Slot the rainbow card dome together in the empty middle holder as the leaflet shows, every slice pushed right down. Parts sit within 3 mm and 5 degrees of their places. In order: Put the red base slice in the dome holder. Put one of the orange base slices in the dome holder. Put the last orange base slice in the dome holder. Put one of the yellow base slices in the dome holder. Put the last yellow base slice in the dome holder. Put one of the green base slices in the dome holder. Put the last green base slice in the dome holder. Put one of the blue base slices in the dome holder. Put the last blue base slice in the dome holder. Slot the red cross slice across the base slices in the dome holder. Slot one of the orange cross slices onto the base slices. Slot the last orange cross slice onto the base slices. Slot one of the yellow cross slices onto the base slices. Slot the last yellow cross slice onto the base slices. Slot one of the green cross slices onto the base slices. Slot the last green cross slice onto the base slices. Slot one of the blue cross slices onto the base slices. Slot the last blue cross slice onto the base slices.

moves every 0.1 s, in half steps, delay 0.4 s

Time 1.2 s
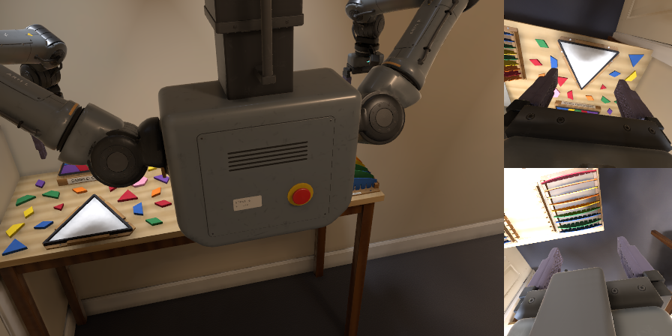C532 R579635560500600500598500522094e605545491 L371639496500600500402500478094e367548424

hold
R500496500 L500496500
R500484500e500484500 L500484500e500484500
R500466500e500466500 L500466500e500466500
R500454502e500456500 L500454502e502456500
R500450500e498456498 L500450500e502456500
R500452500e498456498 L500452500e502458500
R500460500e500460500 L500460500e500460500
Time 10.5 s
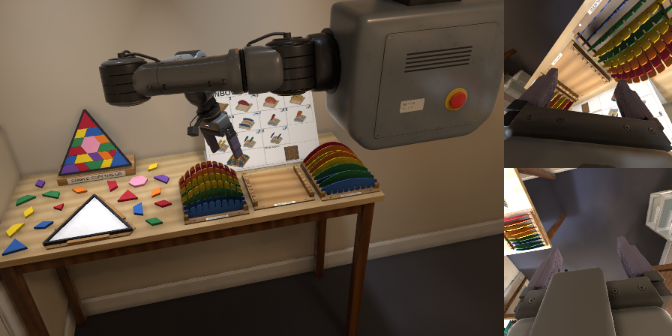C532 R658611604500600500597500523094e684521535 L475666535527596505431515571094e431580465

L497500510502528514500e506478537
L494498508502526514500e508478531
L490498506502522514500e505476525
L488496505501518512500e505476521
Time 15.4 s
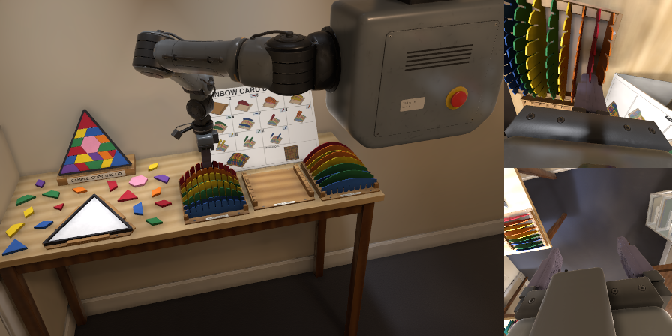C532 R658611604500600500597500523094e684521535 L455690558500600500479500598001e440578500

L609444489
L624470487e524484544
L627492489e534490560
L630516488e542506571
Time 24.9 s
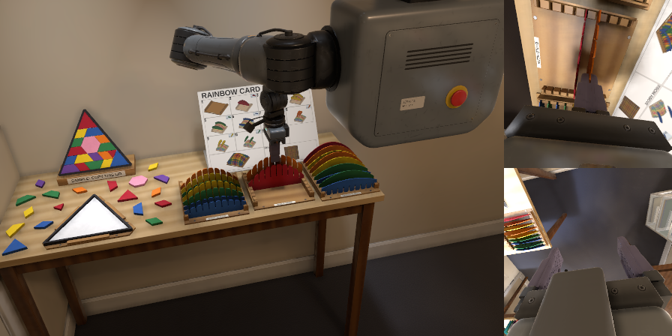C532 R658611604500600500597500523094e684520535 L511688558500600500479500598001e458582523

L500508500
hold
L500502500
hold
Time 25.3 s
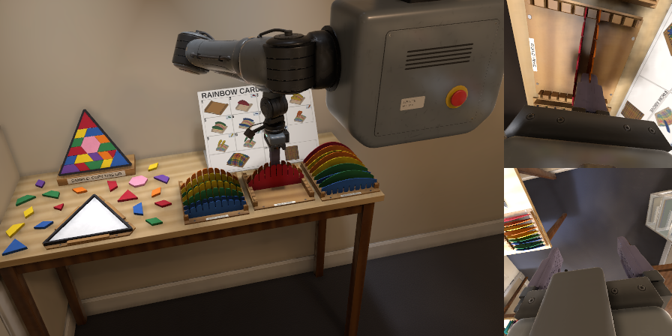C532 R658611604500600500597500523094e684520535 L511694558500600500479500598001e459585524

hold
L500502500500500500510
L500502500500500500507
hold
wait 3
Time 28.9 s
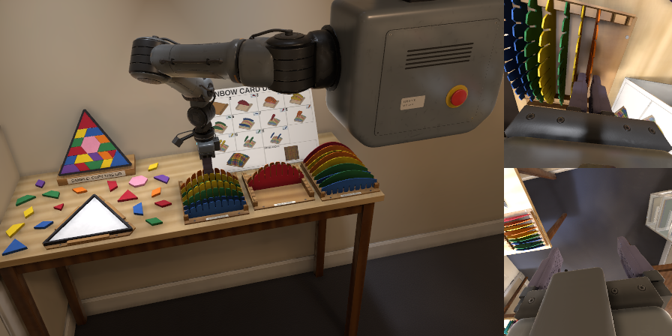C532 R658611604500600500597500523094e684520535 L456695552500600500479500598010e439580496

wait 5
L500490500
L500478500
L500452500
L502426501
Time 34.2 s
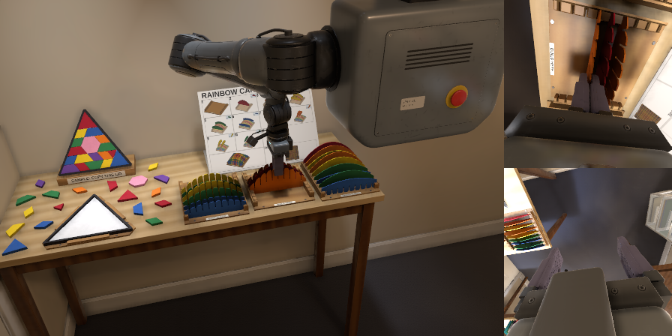C532 R658611604500600500597500523094e684520535 L513694548500600500479500598006e457585521

L428496499
L398500497
L381500495
L377500497e452486423
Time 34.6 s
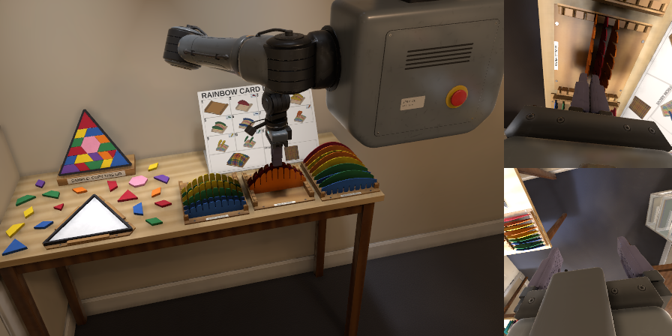C532 R658611604500600500597500523094e684520535 L511685548500600501479499598010e454579519

L377500497e461486428
L380500496e470490437
L395502498e479494453
L415504499e486500466
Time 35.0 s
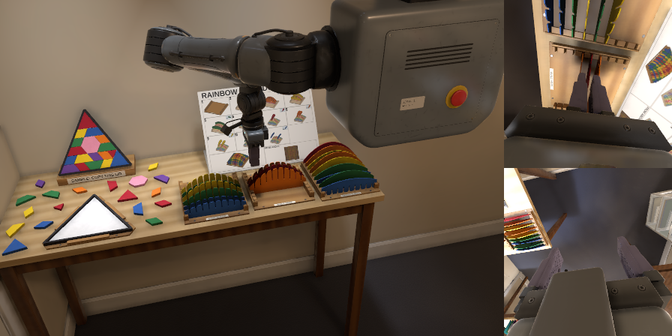C532 R658611604500600500597500523094e684520535 L491684547500600500479500598010e444577506

L445516498e494504486
L470534498
L490548502
L498552499
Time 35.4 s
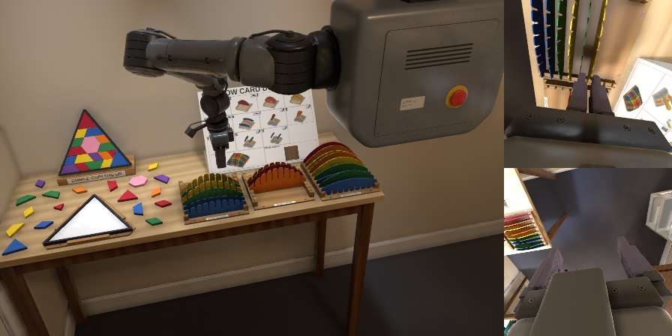C532 R658611604500600500597500523094e684520535 L465684547500600500479500598010e437575492

L500536500e504528505
L500520500e501520498
Le499508497
hold
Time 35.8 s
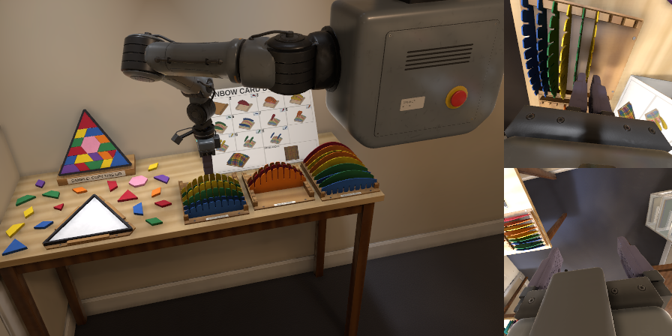C532 R658611604500600500597500523094e684520535 L457691547500600500479500598010e436577491

hold
hold
L500500500500500500490
hold
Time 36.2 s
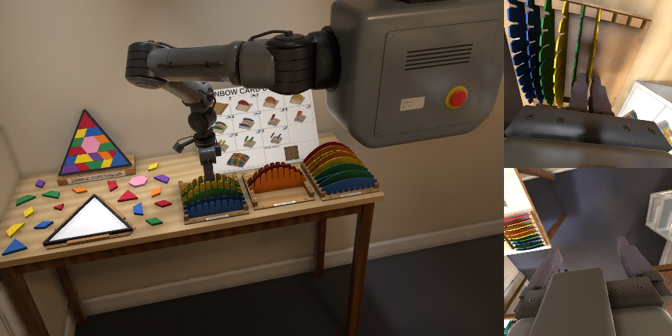C532 R658611604500600500597500523094e684521535 L457697546500600500479500598010e437581492

hold
hold
hold
hold
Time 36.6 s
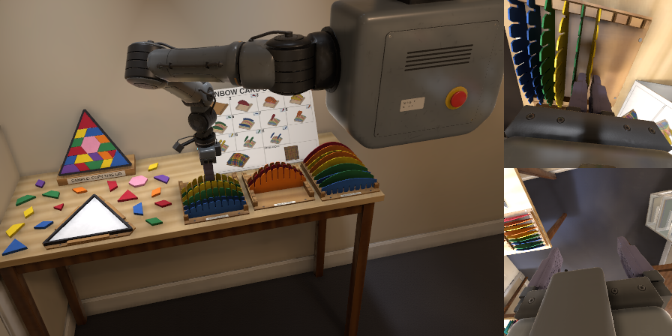C532 R658611604500600500597500523094e684521535 L457696547500600500479500598010e437581492

L500492500
L500478500
L499450502
L504424502
L517414507
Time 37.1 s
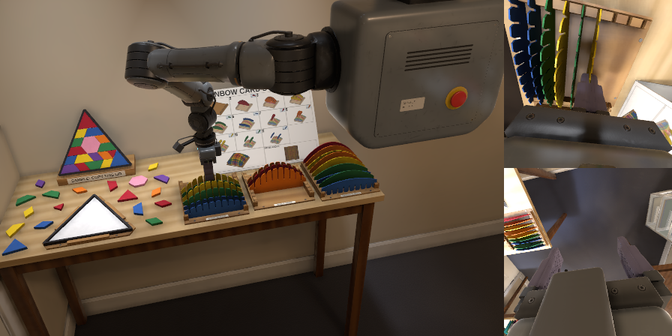C532 R658611604500600500597500523094e684521535 L457696546500600500479500598001e437581492

L537420510
L568442522e510474532
L595466529
L612486536
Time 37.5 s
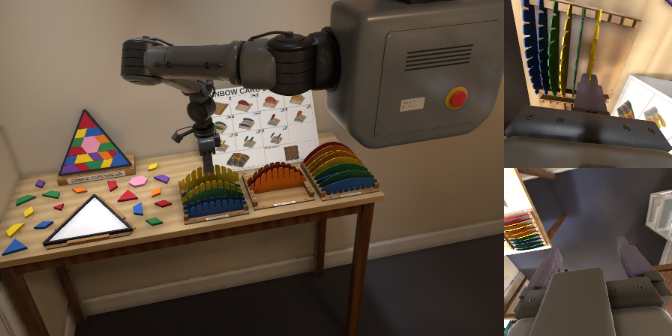C532 R658611604500600500597500523094e684521535 L457686547500600501479499598001e435577488

L618498534
L618506534e550506591
L613514534e560508589
L599536531
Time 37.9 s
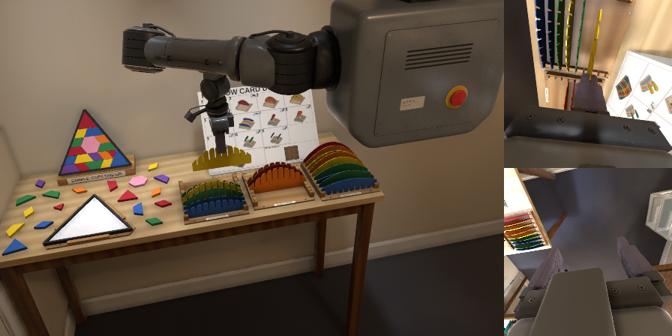C532 R658611604500600500597500523094e684520535 L471672551500600501479499598001e437572494

L582556524
L553562514
L527556509
L509538505
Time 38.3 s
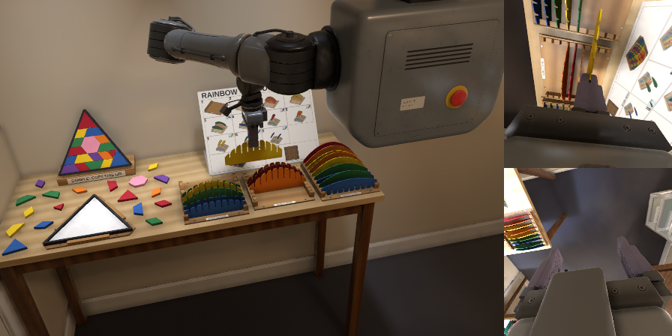C532 R658611604500600500597500523094e684520535 L494673558500600500479500598001e449574514

L504518502
L498506499
hold
hold
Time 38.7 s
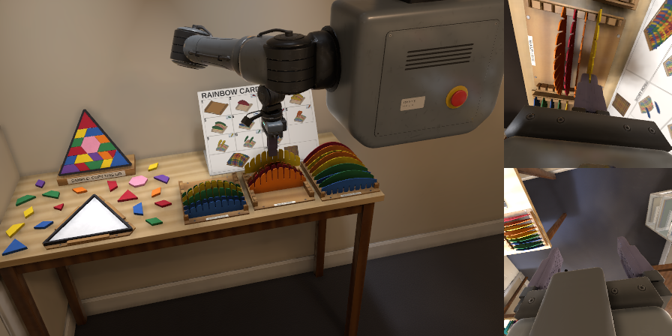C532 R658611604500600500597500523094e684520535 L510685562500600500479500598001e459582524

hold
L500504500
L500512500500498500500
L500520500
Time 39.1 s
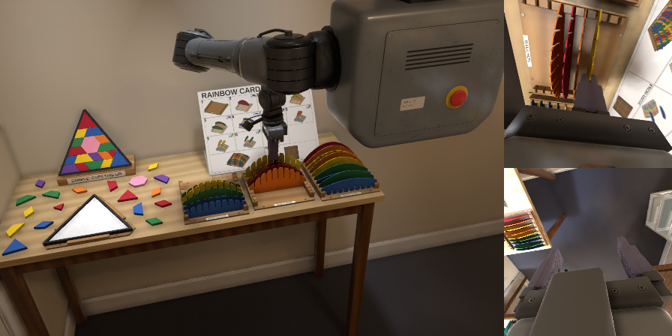C532 R658611604500600500597500523094e684520535 L510689563500600500479500598001e459584524

L500526500
L501528498
L500524500e507510504
L502516501e508502506
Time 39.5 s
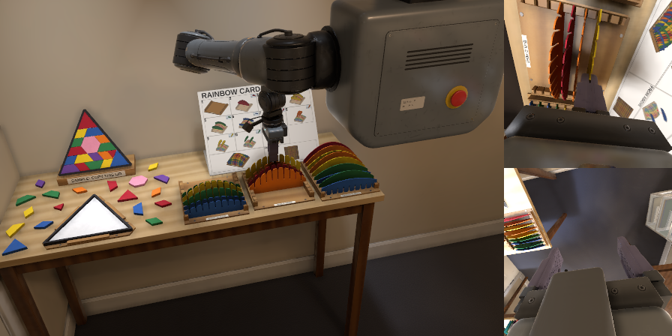C532 R658611604500600500597500523094e684520535 L510690563500600500478500598001e459584524

L500508500
L500502500
hold
hold
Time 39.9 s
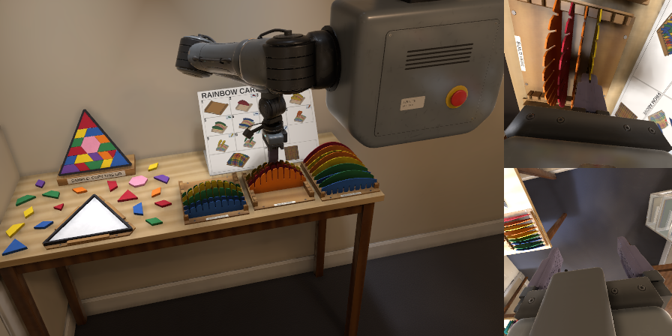C532 R658611604500600500597500523094e684520535 L510695563500600500478500598001e461587524

L500502500500500500510
L500502500500500500507
hold
hold
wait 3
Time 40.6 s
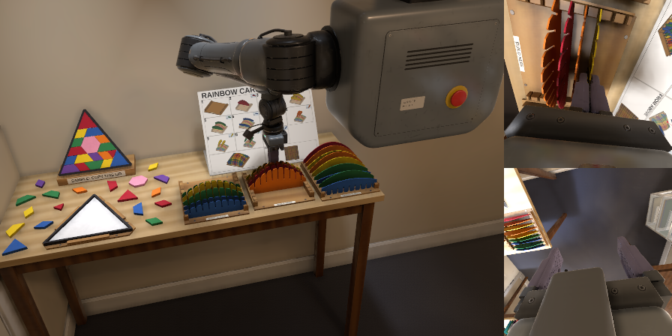C532 R658611604500600500597500523094e684520535 L510696563500600500478500598007e461587525

hold
L500488500
L500472500
L499454502
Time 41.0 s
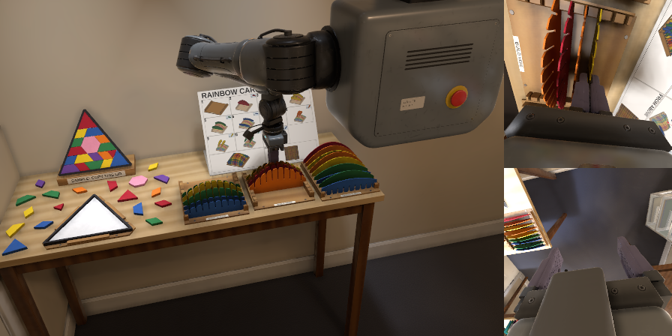C532 R658611604500600500597500523094e684520535 L510697563500600500478500598006e461587525

L497444501500500500504
L486458493
L469480482
L441494467
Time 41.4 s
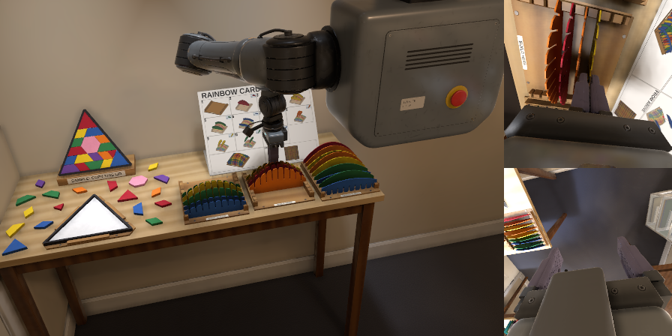C532 R658611604500600500597500523094e684520535 L510692563500600500478500598006e461586524

L414498453
L396500444e435484417
L389500440e438482407
L389500440e442488398
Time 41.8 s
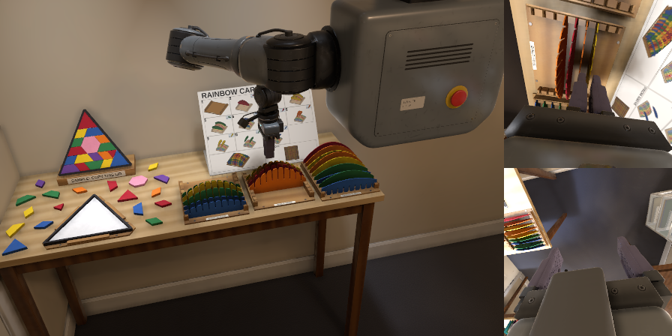C532 R658611604500600500597500523094e684520535 L505685560500600500478500598010e456581521

L392502439e453492399
L401500447
L418502458
L446514470
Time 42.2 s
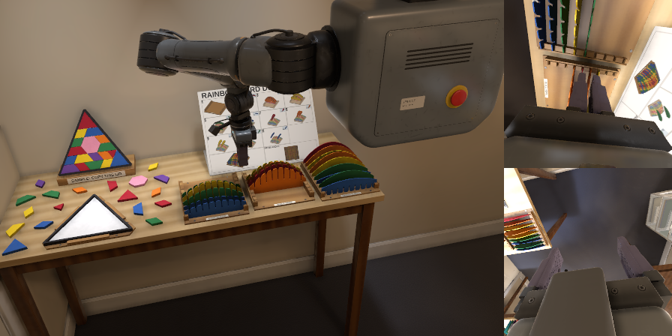C532 R658611604500600500597500523094e684520535 L485685549500600500478500598010e442578503

L471528483
L488542494
L496550498
L500540500
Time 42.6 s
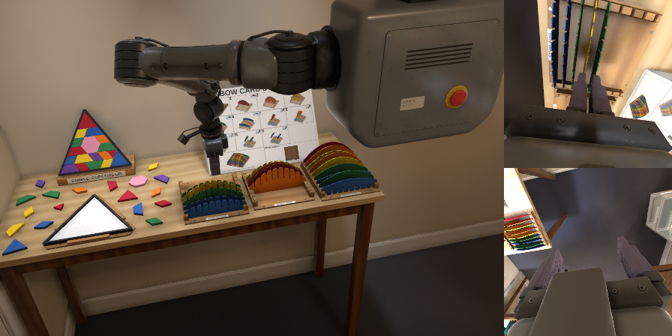C532 R658611604500600500597500523094e684520535 L462685537500600500478500598010e434577482

L500522500
L500508500
hold
hold
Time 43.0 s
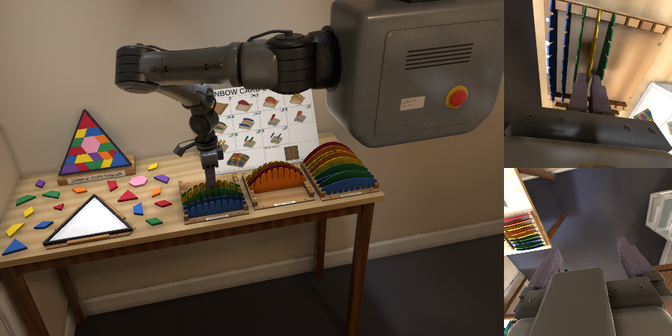C532 R658611604500600500597500523094e684520535 L460695535500600500478500598010e434580482

hold
L500500500500500500490
hold
hold
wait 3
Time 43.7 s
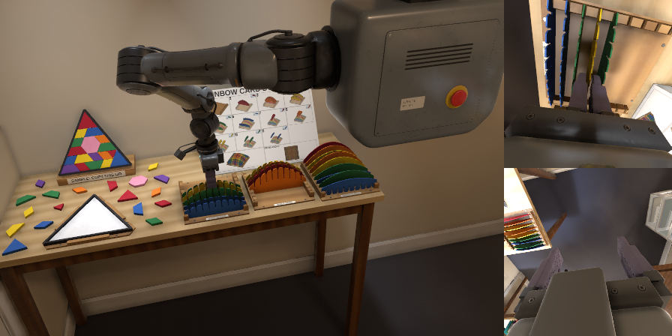C532 R658611604500600500597500523094e684520535 L460696535500600500478500598010e434581483

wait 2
L499490502
L499476502
L500450500e496478487
L504426502e493470478
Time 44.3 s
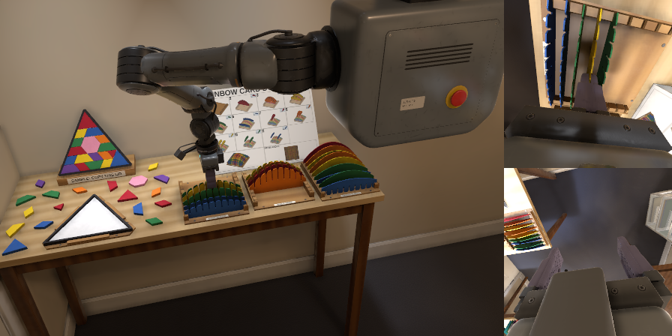C532 R658611604500600500597500523094e684520535 L460696535500600500478500598001e434581483

L516416504e494472481
L538420504e497476496
L571440510e504480527
L598466515e514488559
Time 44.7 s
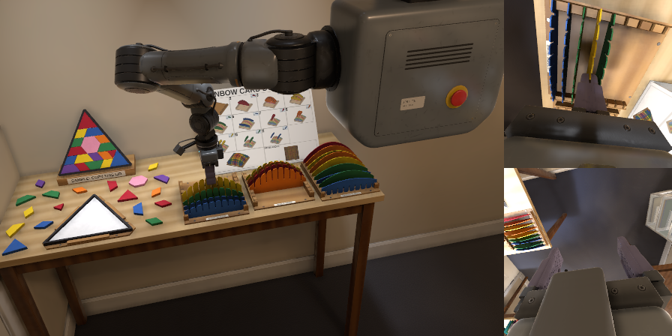C532 R658611604500600500597500523094e684520535 L460690535500600500478500598001e433578481

L615486517e524498584
L622498516e534502599
L623506519e547504605
L617514518e558510605
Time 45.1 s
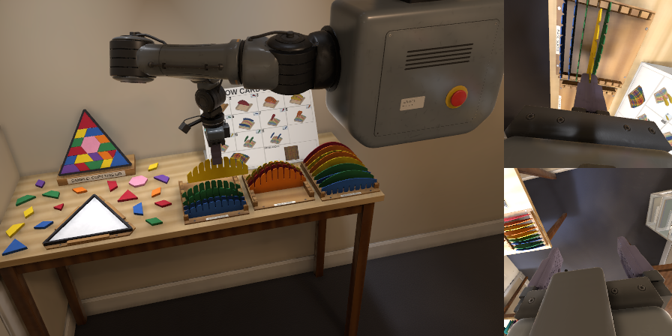C532 R658611604500600500597500523094e684520535 L468674536500600501478499598001e433573481

L604536513
L585556510
L554562508
L529556506
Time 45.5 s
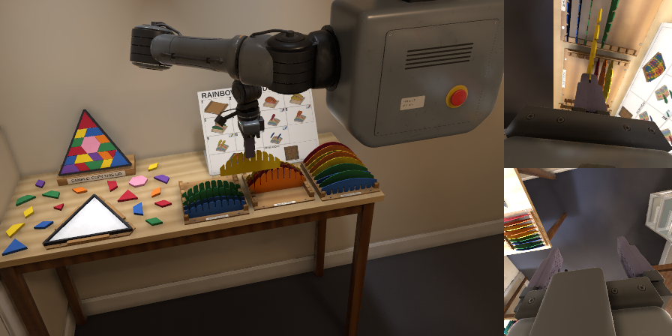C532 R658611604500600500597500523094e684520536 L495673541500600500478500598001e441573502

L511538501
L503518499
hold
hold
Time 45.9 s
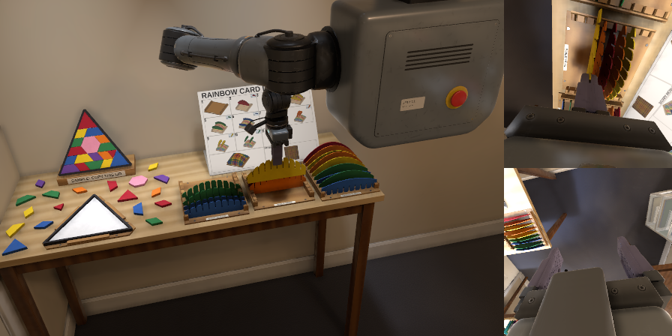C532 R658611604500600500597500523094e684520535 L512681543500600500478500598001e453581518

hold
L499506502
L499512502
L501520498
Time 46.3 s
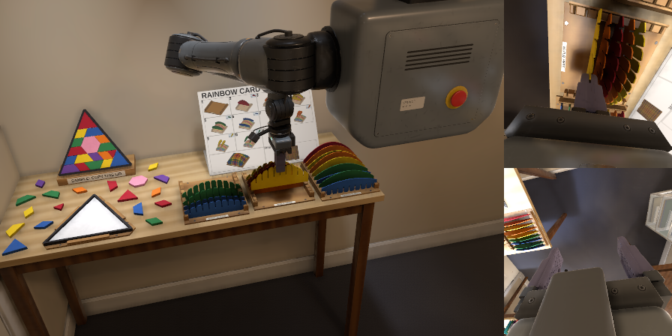C532 R658611604500600500597500523094e684520535 L515689543500600500478500598001e455584519

L501526498
L500528500
L500524500e507510504
L500516500e503500504
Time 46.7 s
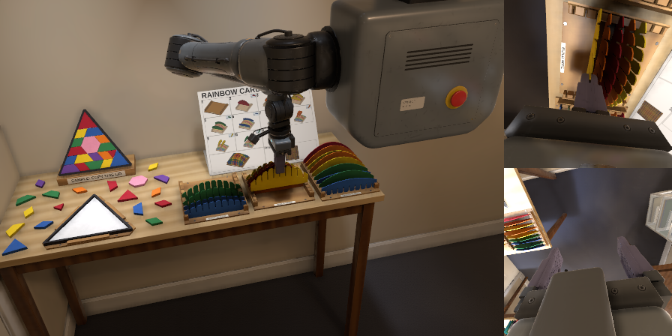C532 R658611604500600500597500523094e684521535 L515690543500600500478500598001e455585519

L499508502e502502501
hold
hold
L500502500500500500510
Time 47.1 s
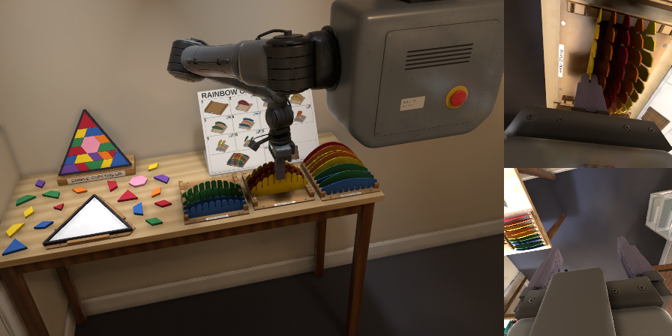C532 R658611604500600500597500523094e684520535 L515696543500600500478500598001e456588520

L500502500500500500507
hold
hold
hold
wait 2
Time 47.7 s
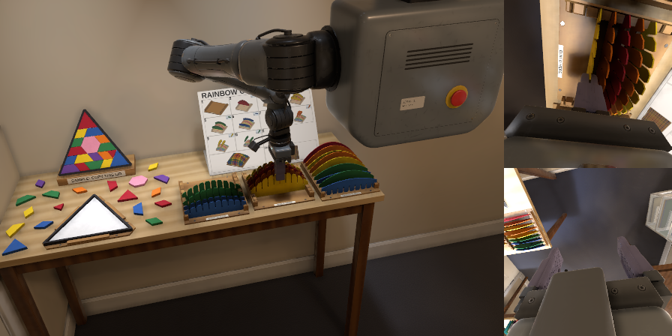C532 R658611604500600500597500523094e684520535 L515696543500600500478500598001e456588520

hold
L500488500
L500474500
L498452499
L496434500500500500504
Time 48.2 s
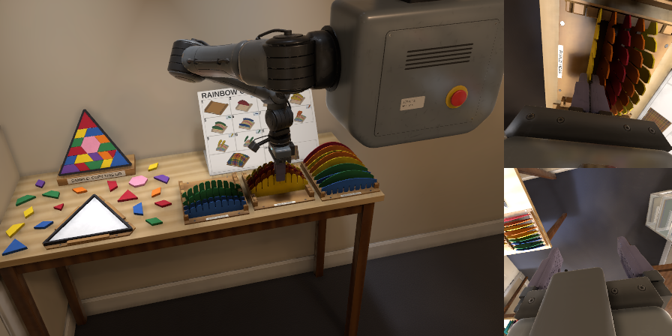C532 R658611604500600500597500523094e684520535 L515697543500600500478500598006e456589520

L479438501
L458456499
L428478496e453472447
L401492496e448476430
